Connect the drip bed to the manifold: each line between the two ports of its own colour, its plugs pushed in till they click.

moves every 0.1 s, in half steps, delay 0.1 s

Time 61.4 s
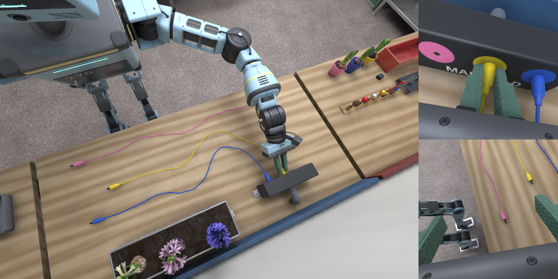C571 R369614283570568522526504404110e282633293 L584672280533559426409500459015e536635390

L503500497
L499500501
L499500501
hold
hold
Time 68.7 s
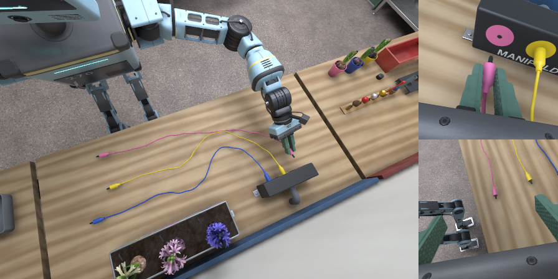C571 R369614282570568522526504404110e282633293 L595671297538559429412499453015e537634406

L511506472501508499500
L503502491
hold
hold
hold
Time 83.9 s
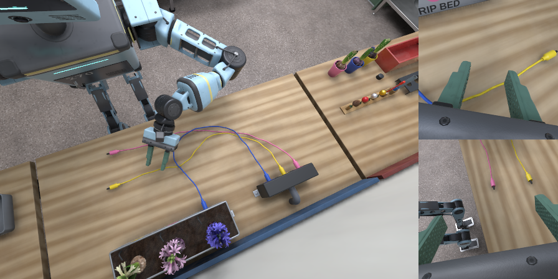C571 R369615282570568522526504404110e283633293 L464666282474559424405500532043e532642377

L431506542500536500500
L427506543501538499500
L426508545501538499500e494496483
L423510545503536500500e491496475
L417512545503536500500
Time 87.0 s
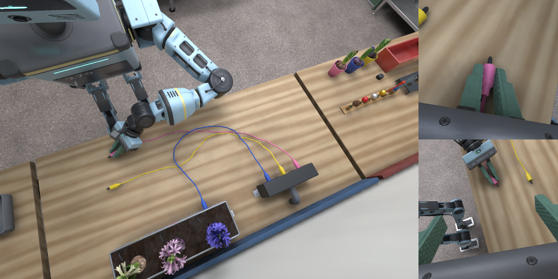C571 R369615282570568522526504404110e282633293 L421680294439561449436500577014e520653361

L563470447500466500500e510486507
L564478445500462500500e506492503
L560482447500460500500e501496499
L557488450500460500500
L556490451500462500500
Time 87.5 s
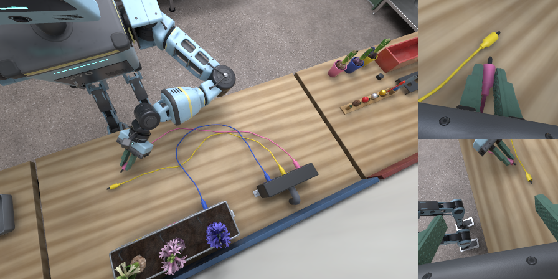C571 R369615282570568522526504404110e283633293 L436674281456561434416500555014e522650362

L555494453500462500500
L553492454499462499500
L553492454500462500500
L553494454500460500500e487498479
L555496455500460500500
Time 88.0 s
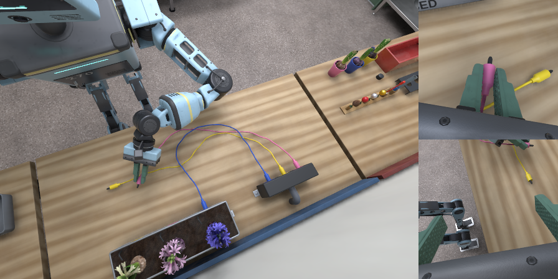C571 R369614282570568522526504404110e282633293 L453671267486561422402499517014e519652359

L556496454500462500500
L557498453500462500500
L559498448499462499500
L560500447499462499500
L560502444500464500500
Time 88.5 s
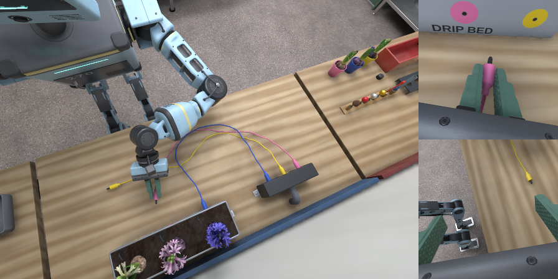C571 R369614282570568522526504404110e282633293 L470671254515561422402500480014e514652352

L552506444500472500500e474490469
L539510451500482500500
L521506473500490500500
L506502491
hold
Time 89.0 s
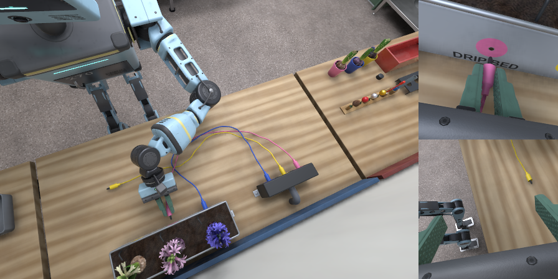C571 R369615282570568522526504404110e282633293 L480672243530561427408500461014e507651344

hold
L501500496
L504500490
L506500489
L504500490
L504500490
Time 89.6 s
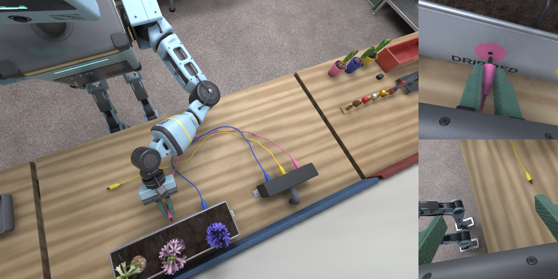C571 R369614282570568522526504404110e282633293 L481672241530561427408500462014e507650344

L506500489
L505500486
L505500486
L507500482
L510500476499500499500
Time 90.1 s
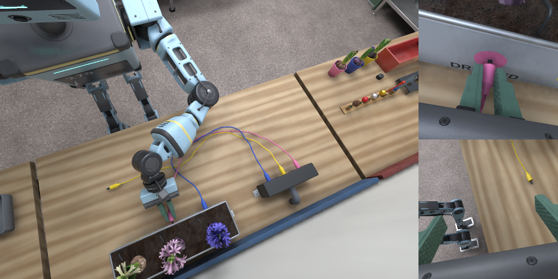C571 R369614282570568522526504404110e282633293 L482672239530562427408500462014e506650342

L511500474
L511500472
L510500476
L510500479
L507500484
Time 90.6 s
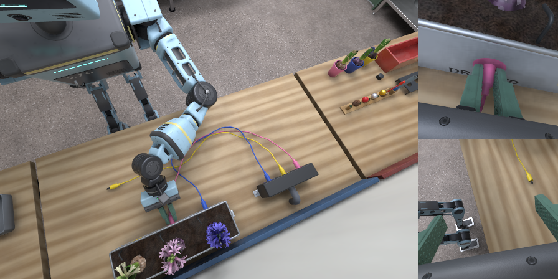C571 R369614283570568522526504404110e283633293 L483672237531562428408500461014e504649341

L503500491
L500500497
L499500501
L497500503
hold
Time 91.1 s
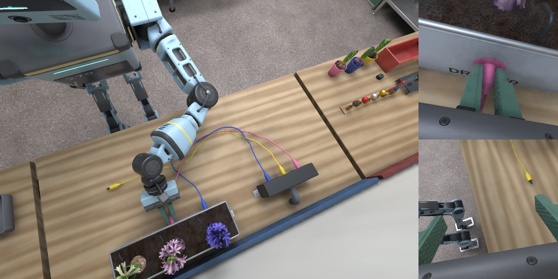C571 R369614282570568522526504404110e282633293 L483672237531561427408500461014e505650342

hold
L497500503500502500519
hold
hold
hold
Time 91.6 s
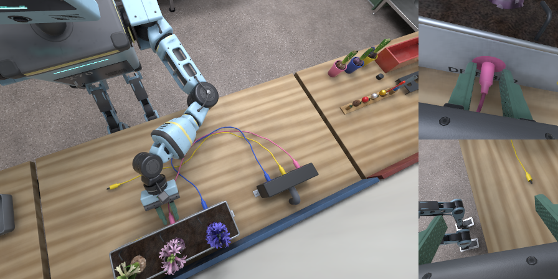C571 R369614282570568522526504404110e282633293 L482672237530561427407500462034e505650342

L494492509500502500500
L481478526500510500500
L468472539500520500500
L458476543500530500500
L452484540500534500503e531492528
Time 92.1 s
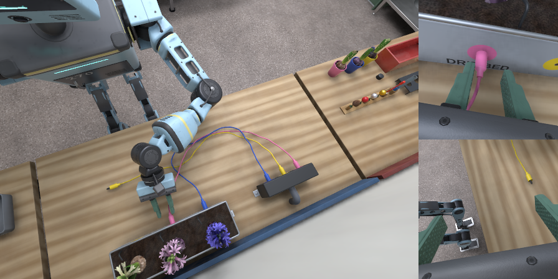C571 R369614282570568522526504404110e282633293 L477668243522561424404500473033e509649345

L451490536500536500500
L451494533500538500503
L452496532499538501500
L454496530499536501503
L455498529499536499500
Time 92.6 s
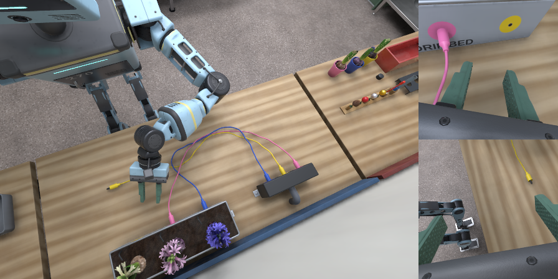C571 R369614282570568522526504404110e282633293 L464665253494560420400500507043e516648352

L454502530499538499500
L454504530499538501500
L455504529499536501505e511490511
L452504529500536500500
L449504529500538500500
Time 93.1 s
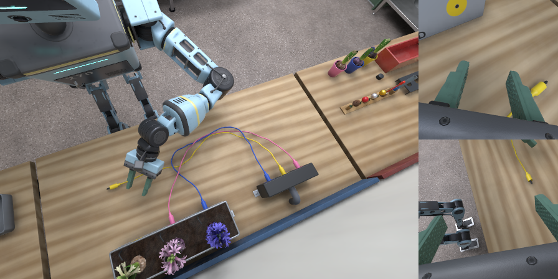C571 R369614282570568522526504404110e282633293 L451666261467559426409501541048e520647357

L449506529499536501500
L448512528499536501500
L444516529500536500500
L448518522500532500500
L453520511500528500500
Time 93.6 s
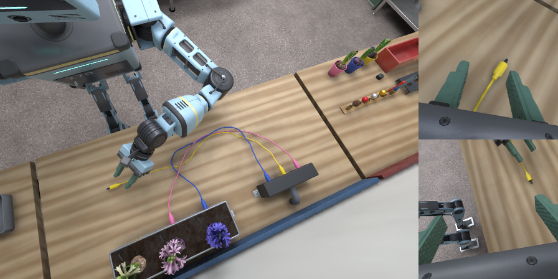C571 R369615282570568522526504404110e282633293 L436669268444558442428500570048e519647356

L468518505500518500500
hold
L497502500501502501500
hold
hold
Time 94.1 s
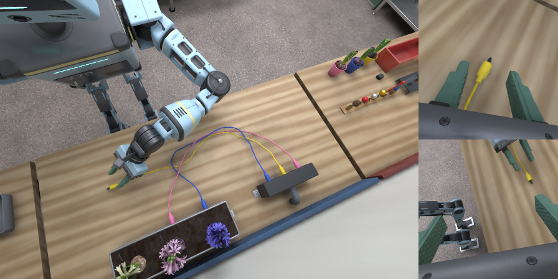C571 R369614282570568522526504404110e282632293 L430672269437558449437500577048e517649353

hold
L493512493500496500500
L484526485500494500500
L480534480500492500500
L481536482500492500500
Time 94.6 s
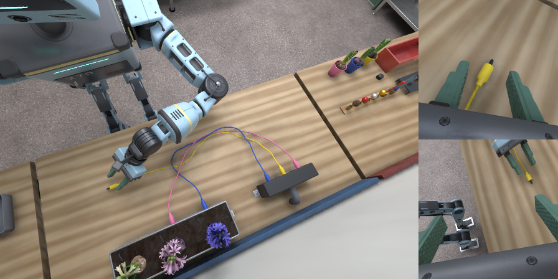C571 R369614282570568522526504404110e282632293 L429674268438558447435500576048e515650352

L487532487
L491526492500498500492e490508493
L496520493
L496514496
hold
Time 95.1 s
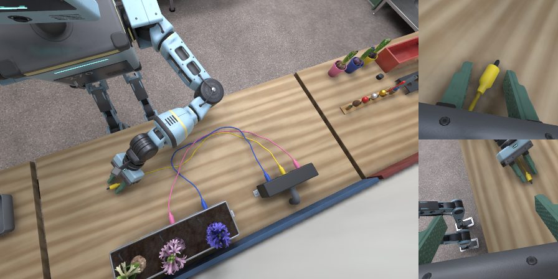C571 R369615282570568522526504404110e282633293 L425683264440558445432500573039e511654350

L499504499
L499504499500500500500
L499504499500500500460
hold
hold
hold
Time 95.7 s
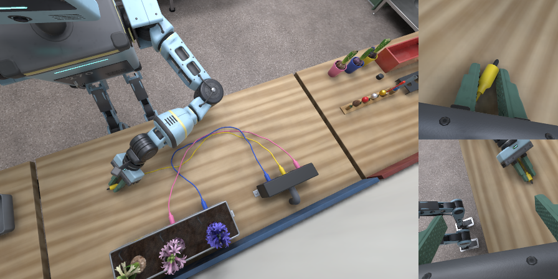C571 R369614282570568522526504404110e282633293 L425683264440558444432500573016e511655350

hold
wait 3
L504486493500492500500
L510470484500484500500
L517466477500476500500
L522470471501468499500
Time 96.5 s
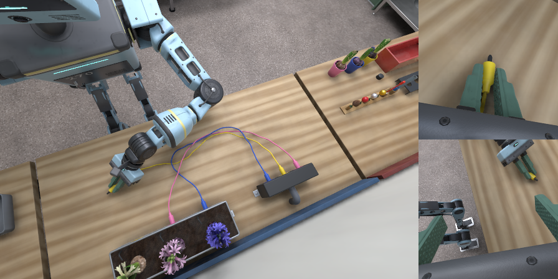C571 R369615282570568522526504404110e282633293 L426680262444558441428500569014e511654349

L525476469500464500500
L525480466500464500500e484502487
L525486469500464500500e483502486
L525488469500464500500e481504485
L524492470500466500500
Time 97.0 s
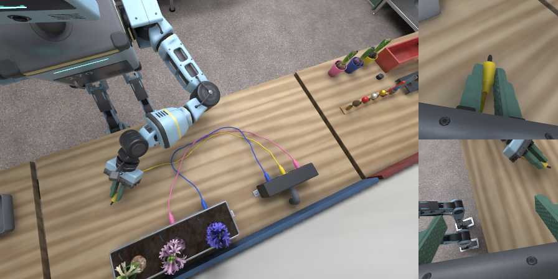C571 R369614282570568522526504404110e282632293 L433674254466558426409500542014e507654346

L526492470500466500500
L525492471500464500500
L525494471500464500500
L525496471500466500500
L526496470500466500500
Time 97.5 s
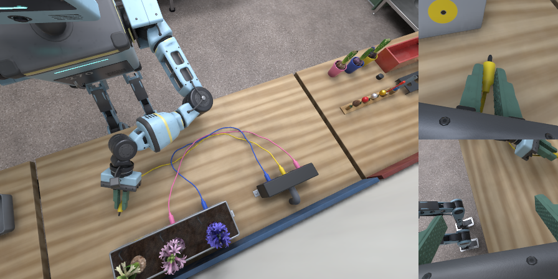C571 R369614282570568522526504404110e282633293 L440671246492558419401500510014e500656341

L526496470500464500500
L526498470500464500500e470478474
L528500469500466500500e476464471
L529502467500468500500e474462472
L525508469500474500500e476466476
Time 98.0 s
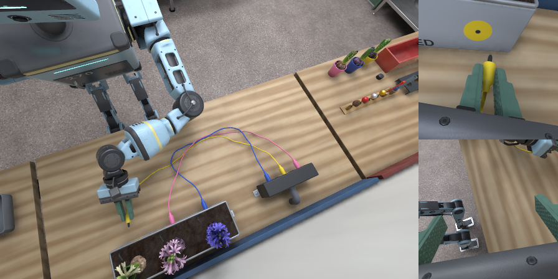C571 R369614282570568522526504404110e282633293 L448671237519558421403500477014e491652334

L518508473500482500500e480470480
L510508484e489484489
L504502496501498499500
hold
L500500500500500500500
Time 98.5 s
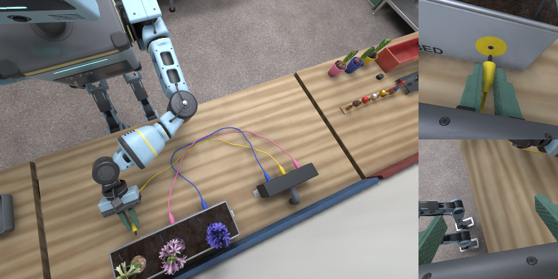C571 R369614282570568522526504404110e282632293 L452672232530558425407500463014e487646330

hold
L501500496
L504500490e499488496
L504500487e500480494
L504500490e500482494
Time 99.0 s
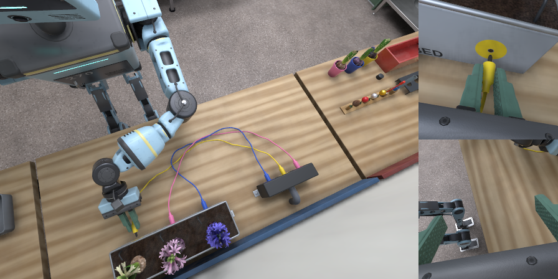C571 R369614282570568522526504404110e282632293 L453672230531558425407500463014e487645329

L504498490e499484496
L506500489e499484496
L504500487e497484494
L505500486e496488496
L507502482e494484494
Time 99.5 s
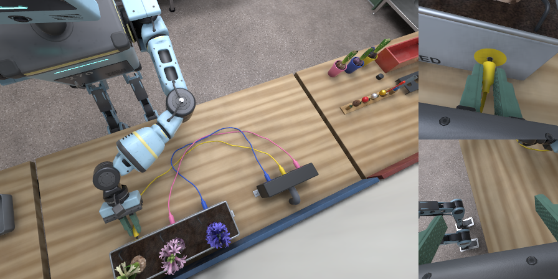C571 R369614282570568522526504404110e283633293 L454672227531558425407500462014e486640328

L508502477e491484494
L510502476e491486494
L510502476e491486494
L508500477
L508500480
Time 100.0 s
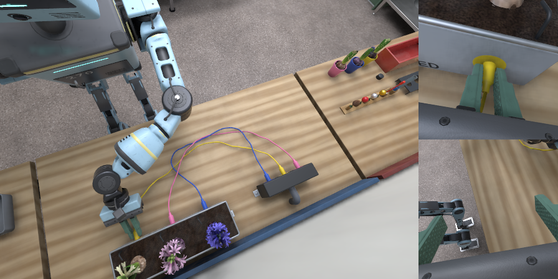C571 R369614283570568522526504404110e282632293 L455672225531559426407500462014e485636327

L507500484
L503500491
L500500497
L497500503
hold
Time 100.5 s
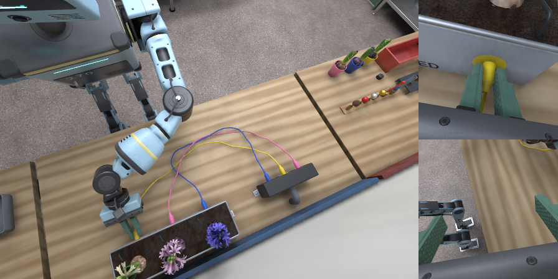C571 R369615282570568522526504404110e282632293 L455672225531559425407500462014e485636327

L497500503
hold
hold
L497500503500500500519
hold
hold
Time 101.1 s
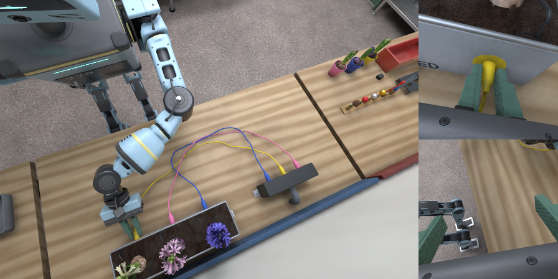C571 R369615282570568522526504404110e282632293 L455672226531558425407500462024e486636327

hold
L499494510
L490478527
L484460540500500500512
L479450550
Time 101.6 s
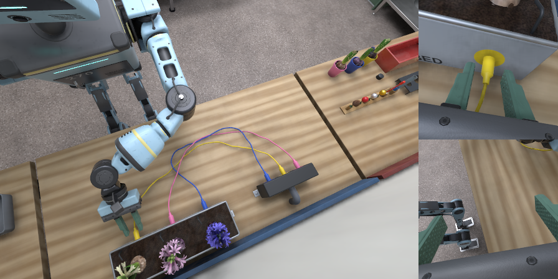C571 R369615282570568522526504404110e282632293 L453669230531558425407500462034e487635328

L480444555500500500517
L477442555
L478440554500500500511e511466503
L481442551e507462501
L482448544501500499511
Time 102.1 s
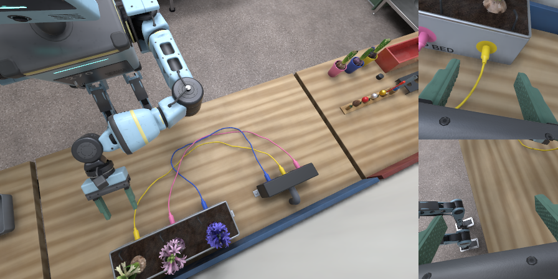C571 R369615282570568522526504404110e282632293 L447653245530558424407500463068e493628329

L485456536
L490470524
hold
hold
hold
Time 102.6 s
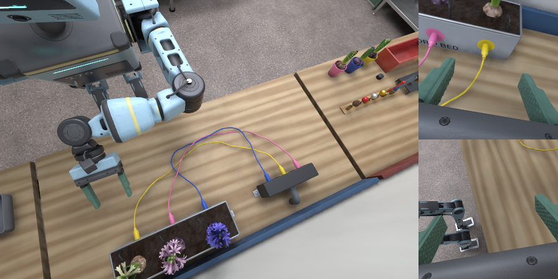C571 R369615282570568522526504404110e282632293 L444645251531558425407500463080e494622330

hold
hold
hold
L500500500
hold
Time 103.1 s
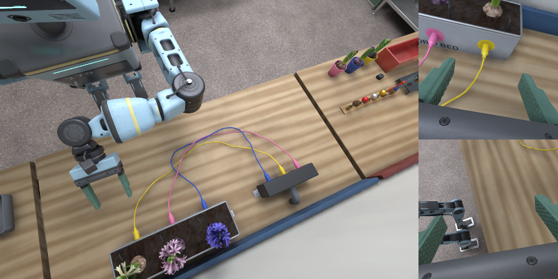C571 R369614282570568522526504404110e282632293 L444645251531558425407500463080e494622330

hold
hold
hold
hold
hold
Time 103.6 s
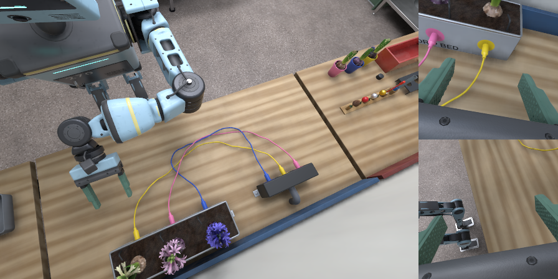C571 R369614282570568522526504404110e282632293 L444645251531558425407500463080e494622330

done
